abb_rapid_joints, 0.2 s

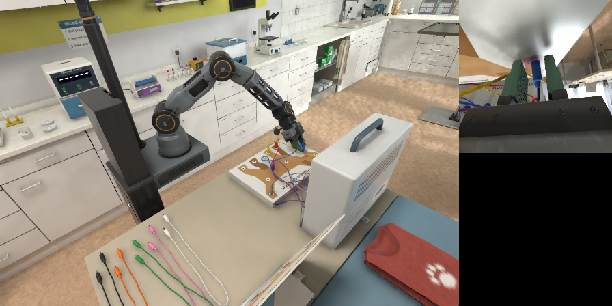R joints 33 48 90 -53 28 90, 504 -379 58, 11 -52 -85, 98 19 0, 26. Torso joints 575. Base. Camera -299 -885 699, 49 65 -58, 75 -65 -8
MoveAbsJ [33.4,47.8,90.1,-52.8,28.4,90.1], vmax, fine, tool0;
g_MoveTo 26.3;
Set_torso [575.0];
Set_base [0.0,0.0,0.0];

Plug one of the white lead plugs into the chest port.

MoveAbsJ [33.5,47.5,90.2,-52.6,28.5,89.8], vmax, fine, tool0;
